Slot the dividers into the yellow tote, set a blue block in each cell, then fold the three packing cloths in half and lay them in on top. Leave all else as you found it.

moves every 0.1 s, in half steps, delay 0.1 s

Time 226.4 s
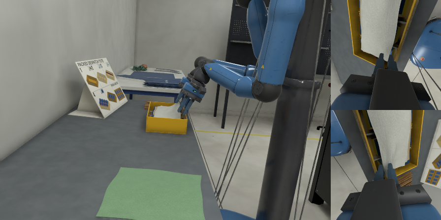C514 R522577593459591500409459499014e625526577 L523577547460591500591540501015e588533480

R500482500501500496500 L500480500501500496500
R497482500501500496500 L497480500501500496500
R497480500499500494500 L497480500499500494500
R499482502499500494500 L497482500
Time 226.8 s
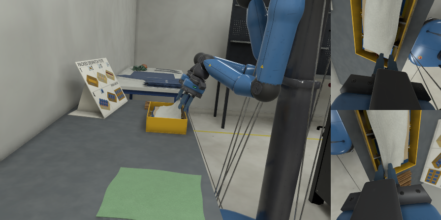C514 R522572593462593500407462499014e622527578 L522572547463593500593537500015e587533481

R500486500 L500486500500500497500
R498490499501500498500 L500490500500500497500
R500494500 L500494500500500497500
hold
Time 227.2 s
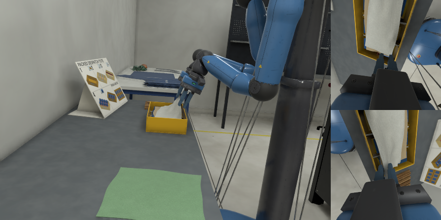C514 R522570594464593500407464499014e621528578 L522570547465594499594535500015e586533483

R500498500498500499500
hold
R500500500
hold
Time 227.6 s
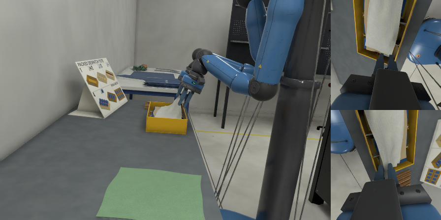C514 R522570594464593499407464499014e620528578 L522570547465594499594535500015e586533483

R500500500500500500503
R500500500
R501502498500500500508
R503506500
R502508501500500500512
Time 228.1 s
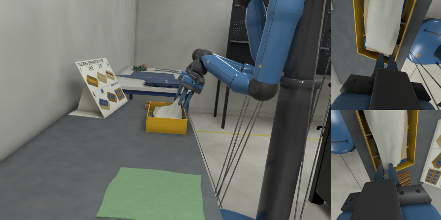C514 R522571593465593499407465499022e621528578 L522570547465594499594535500015e586533483

R502508501
R503508500501500498506
R503508500
R502508501500500500507
